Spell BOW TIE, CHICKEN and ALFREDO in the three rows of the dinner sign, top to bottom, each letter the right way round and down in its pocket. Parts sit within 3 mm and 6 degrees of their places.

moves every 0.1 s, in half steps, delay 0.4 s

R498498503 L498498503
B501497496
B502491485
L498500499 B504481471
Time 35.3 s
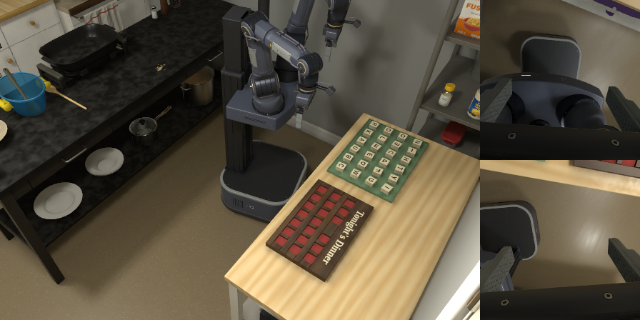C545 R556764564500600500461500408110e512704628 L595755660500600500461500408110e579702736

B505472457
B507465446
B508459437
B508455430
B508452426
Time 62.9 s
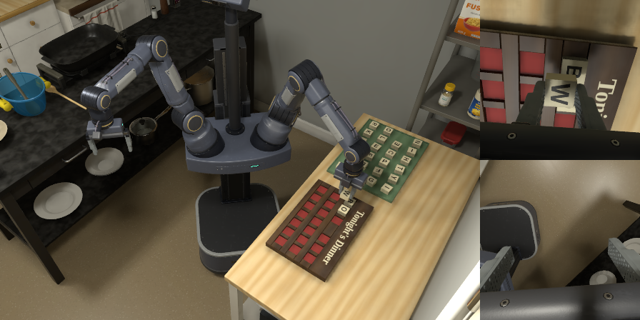C545 R384763521500600500401500488110e418704592 L594817510500600501581500441033e551714558

L495516490
L498508499
hold
hold
hold
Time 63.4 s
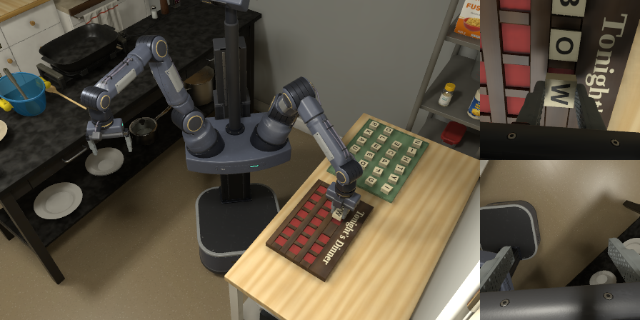C545 R384764521500600500401500488110e418704592 L586822493500600501580500440033e547723547

L502510504
L502520504
L502522504
L502520501
hold
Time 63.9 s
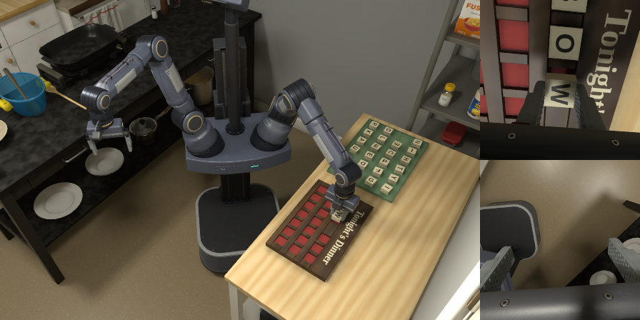C545 R384763521500600500401500488110e418704592 L585823492500600500580500440033e547723546

hold
hold
L499500502499500502521
hold
hold
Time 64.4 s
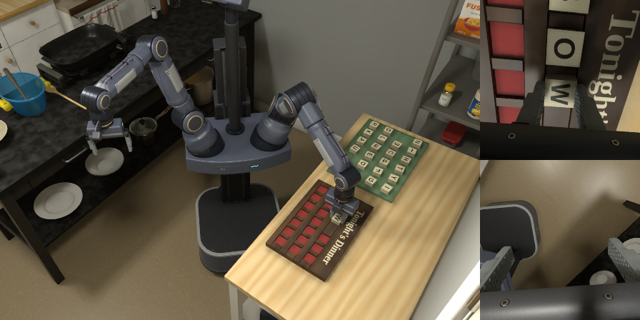C545 R384763521500600500401500488110e418704592 L586828492500600500580500440033e547725544

hold
hold
hold
hold
hold
L502480504
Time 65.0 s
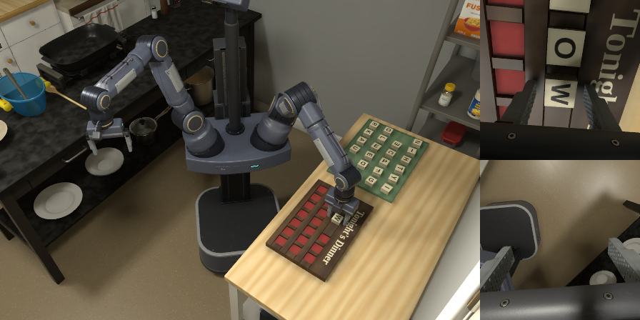C545 R384763521500600500401500488110e418704592 L586828492499600500580500440054e548725544

L509460508e493486515
L533452530498500499500
L559456553
L579472570500498500500
L590490579500496500500
L594498584
L594500584501496498500
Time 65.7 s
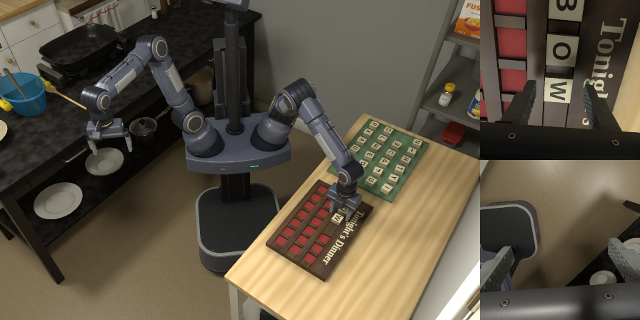C545 R384764521500600500401500488110e418704592 L590820496500600499580500440054e550720550

L590500579
L590500579500496500500
L594498584500496500500
L592498583500496500500
L590498579500496500500
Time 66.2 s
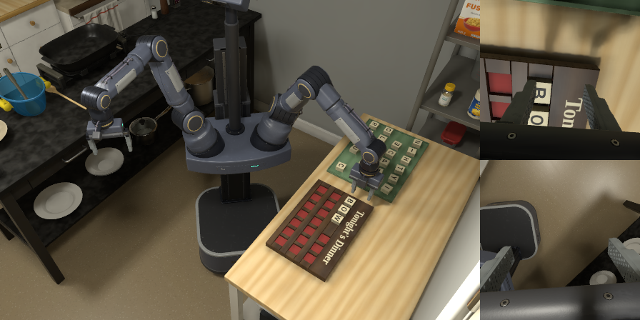C545 R384763521500600500401500488110e418704592 L615818517500600500582500442054e563718558

L590500579
L589500581501496498500
L581502574501496498500
L571510565
L559518553500498500500
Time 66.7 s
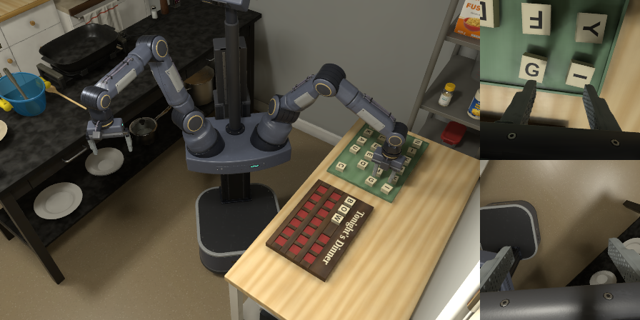C545 R384763521500600500401500488110e418704592 L637818536500600499583500445054e575720562

L537522535
L517522518
L505512508
L501502503
hold
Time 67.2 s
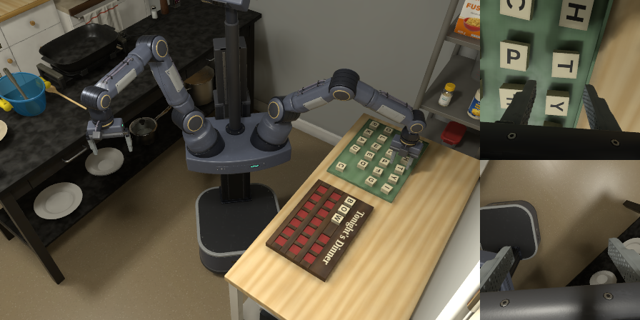C545 R384763521500600500401500488110e418704592 L659821554500600500585500447054e590727565

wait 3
L497498501
hold
L497498501
hold
hold
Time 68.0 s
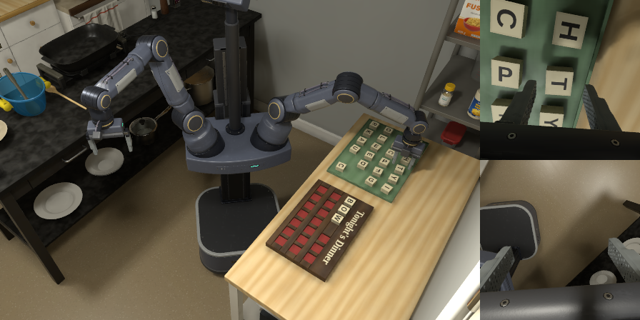C545 R384763521500600500401500488110e418704592 L661824556500600500585500447054e592730564

L499516502500498500500
L498534503
L498534503
L501520503
L501510503
L499502502
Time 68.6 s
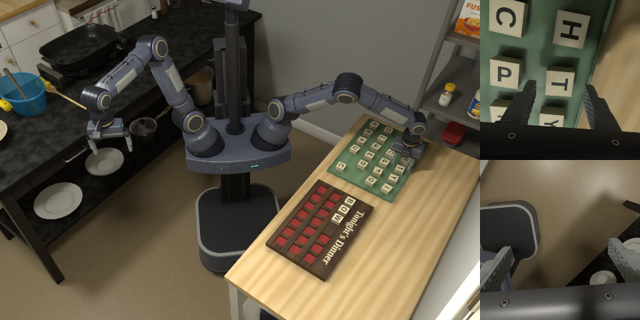C545 R384763521500600500401500488110e418704592 L661826556500600500585500448054e592730564

hold
hold
L499498502500500500470
hold
hold
hold
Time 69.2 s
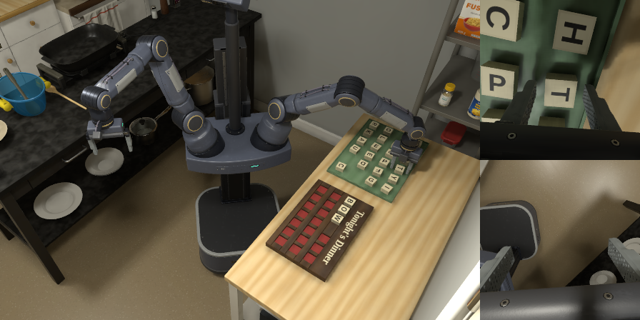C545 R384763521500600500401500488110e418704592 L661831556500600500585500448054e594732563

hold
hold
L499494502
L499476502
L495456497
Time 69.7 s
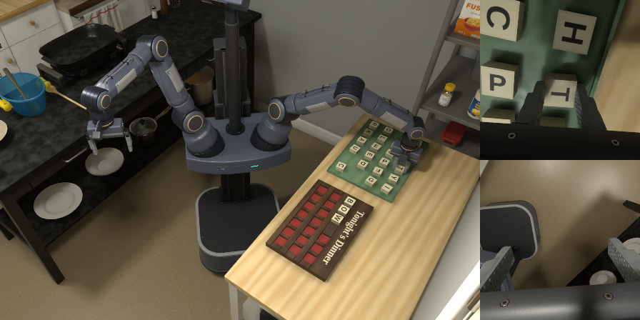C545 R384763521500600500401500488110e418704592 L661831556500600500585500448033e594732563

L471440475
L444434449500502500500
L420454425e433458487
L407484414500502500500
L401498409500504500500
L402498411
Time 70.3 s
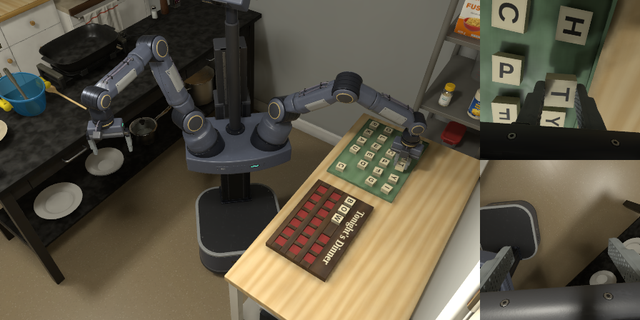C545 R384763521500600500401500488110e418704592 L659823554500600500585500448033e590728564

L399498409499504502500
L398498406
L399498405500504500500
L402500407
L403500410499502502500
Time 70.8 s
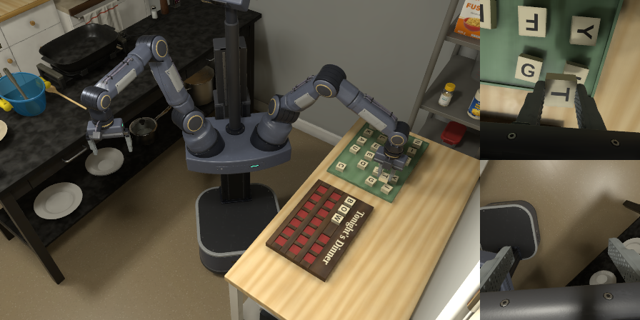C545 R384763521500600500401500488110e418704592 L632817529501600500584499445033e569719559

L401498409499504502500
L401498409
L403500410500504500500
L406500412
L409500416499504502500
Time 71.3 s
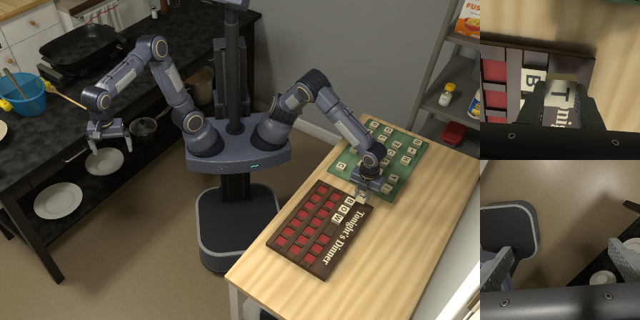C545 R384763521500600500401500488110e418704592 L604817503500600500582500443033e554720551

L419510426
L436522440
L459526463497502501500
L483524482
L495512497
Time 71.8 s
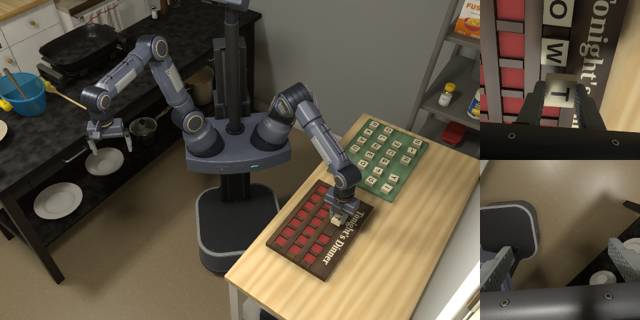C545 R384763521500600500401500488110e418704592 L580817482500600501580500441033e544726543

L499506502500500500500
L501500503
hold
hold
hold
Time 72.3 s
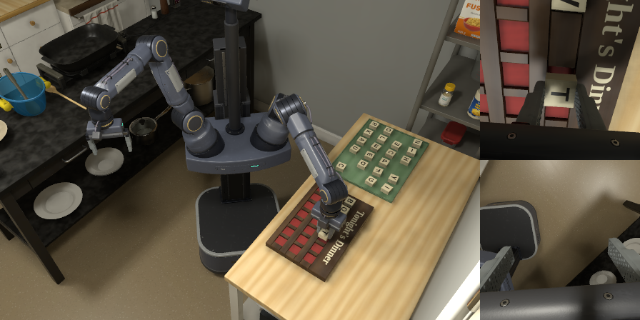C545 R384763521500600500401500488110e418704592 L570823472500600500580500440033e540732538

L503498502
L505498503
hold
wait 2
L501512503
L501524503e495514490
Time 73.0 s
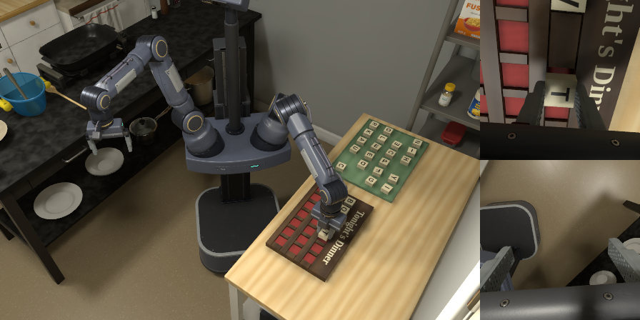C545 R384763521500600500401500488110e418704592 L571823472500600500580500439033e540732538

L502526501
L502520501
L501510503
hold
hold
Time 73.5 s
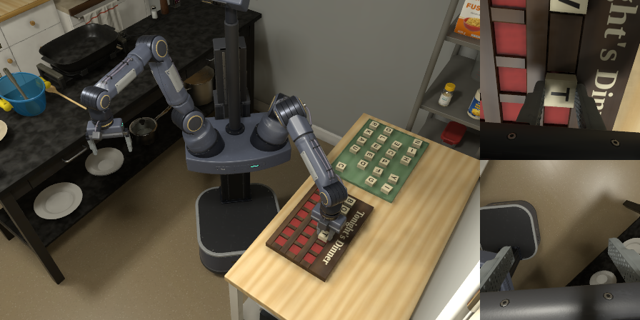C545 R384764521500600500401500488110e418704592 L571826473500600500580500440033e539734537

L501500503500500500521
hold
hold
hold
hold
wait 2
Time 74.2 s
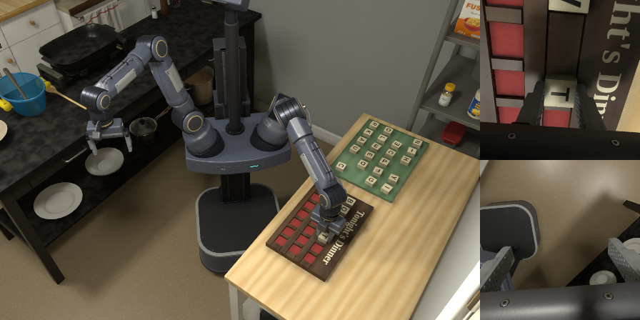C545 R384763521500600500401500488110e418704592 L571828473500600500580500439036e539735536

hold
L502478504
L510458511500502500500
L536450536500510500500
L564458568500518500500
L585474587500526500500
L594490595502532501500
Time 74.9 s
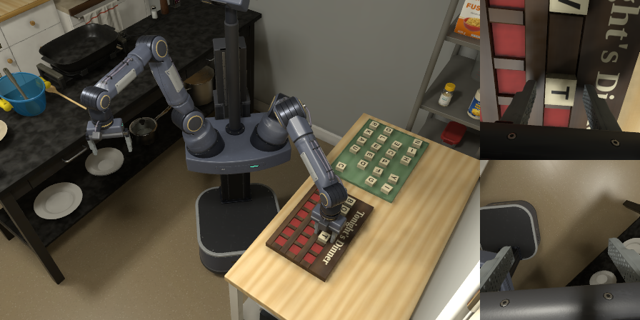C545 R384763521500600500401500488110e418704592 L571825473500600500580500439054e539734536

L596498597502536501500
L598500600500538500500
L597500602501538498500
L594498598501538498500
L594498598500538500500
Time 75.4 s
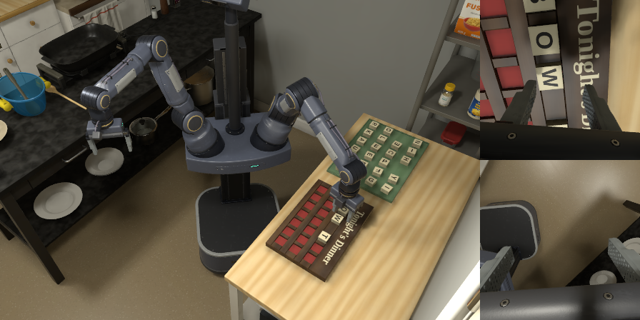C545 R384763521500600500401500488110e418704592 L591818492500600500564500423054e549723547

L594498598500538500500
L594498598501538498500
L594500598501538498500
L596500599500538500500
L594498598500538500500
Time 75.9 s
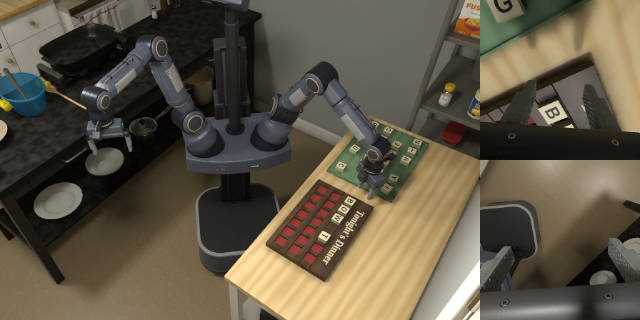C545 R384763521500600500401500488110e418704592 L617818518500600499533500406054e567717561

L593498597501538498500
L593498597501538498500
L594498595500538500500
L594500598500538500500
L591500596500538500500
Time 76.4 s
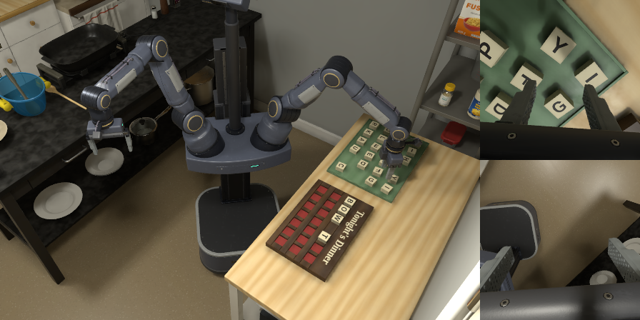C545 R384763521500600500401500488110e418704592 L643818545500600500498500400054e581718571

L585500590501536498500
L574508581501532498500
L559518565500524500500
L539524543500516500500
L520522522499508497500
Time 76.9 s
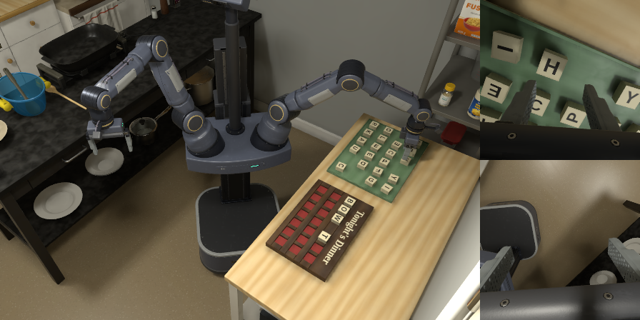C545 R384763521500600500401500488110e418704592 L672818572500600500460500408054e600729579

L505512508
hold
hold
hold
hold
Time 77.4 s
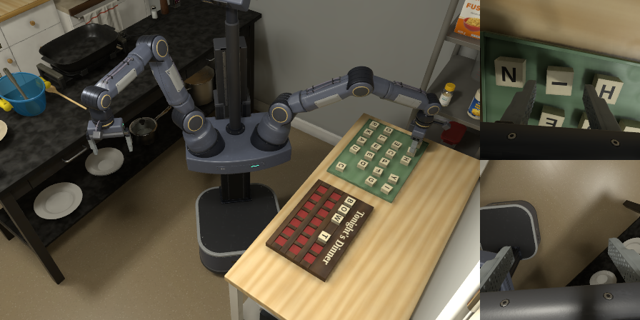C545 R384763521500600500401500488110e418704592 L681824582500600500448500414054e608737583

hold
L497498501
L496498500
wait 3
L499516502
L498532503e509516489
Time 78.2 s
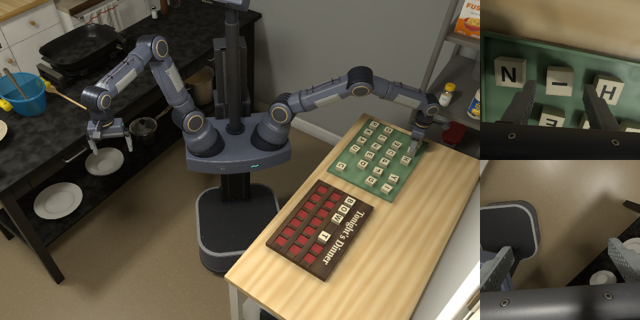C545 R384763521500600500401500488110e418704592 L681824582500600500448500414054e608736583

L498532503
L499522502500500500500
L499510502
hold
hold
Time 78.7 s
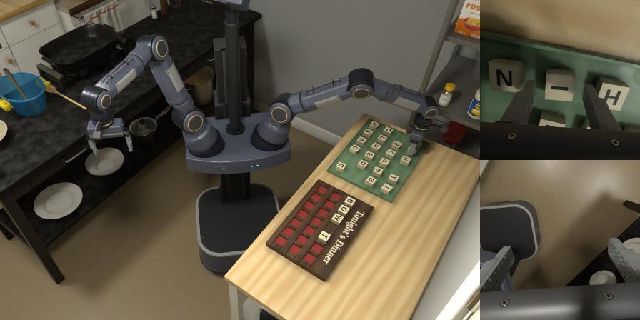C545 R384763521500600500401500488110e418704592 L681829582500600500448500414054e609739581

hold
L499498502500500500470
hold
hold
hold
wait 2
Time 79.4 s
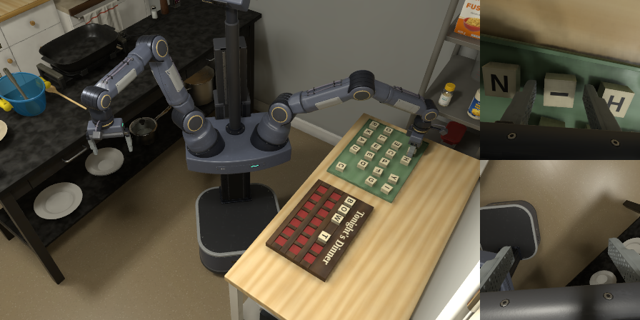C545 R384763521500600500401500488110e418704592 L681830582500600500449500414047e610740581

L499486502
L499466502
L482446487500504500500
L459434460500512500500
L433442433500522500500
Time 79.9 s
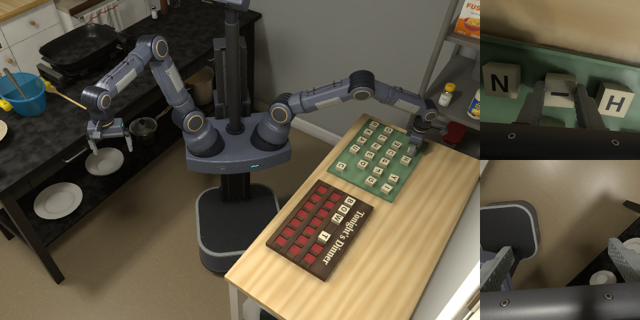C545 R384763521500600500401500488110e418704592 L681830582500600500449500414033e609739581

L414470414500532500500
L408492406500536500500
L404498403499540502500
L403498402501540503500
L404498403500540500500
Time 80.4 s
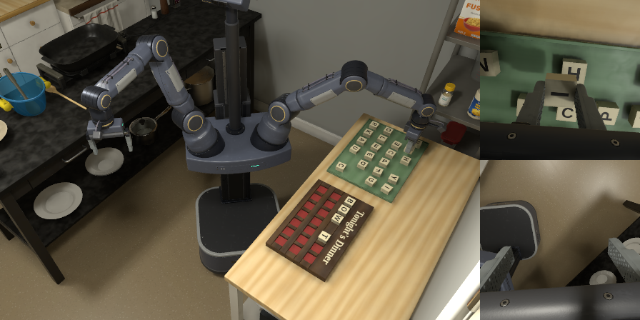C545 R384763521500600500401500488110e418704592 L668817569501600500436500423033e597726580

L406500405500540500500
L404500403499540502500
L406498405499538502500
L403498402500540500500
L406498405500538500500
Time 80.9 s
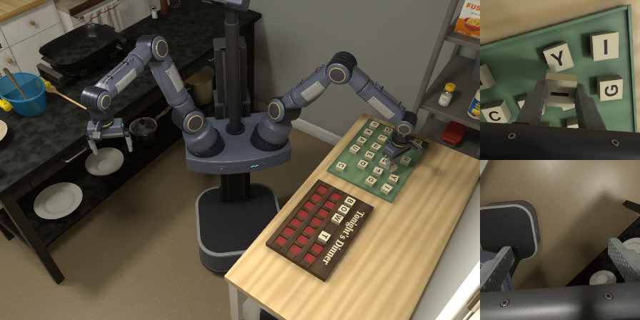C545 R384763521500600500401500488110e418704592 L642817543500600500412501453033e585717577

L406498405499538502500
L408498406499540502500
L404500403500540500500
L406500405500540500500
L406498405499540502500
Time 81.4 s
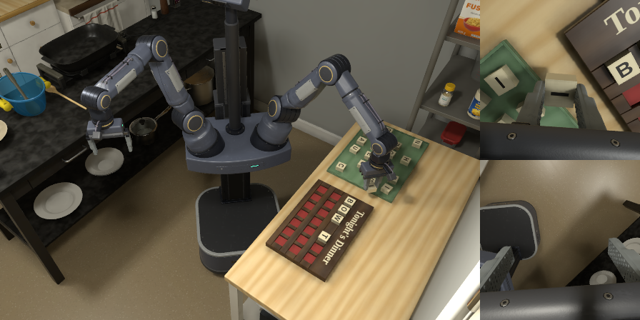C545 R384763521500600500401500488110e418704592 L618817519500600500401500484033e579716572

L404498403497540501500
L404500403498540499500
L406500405500540500500
L411500408500538500500
L418504416499534502500
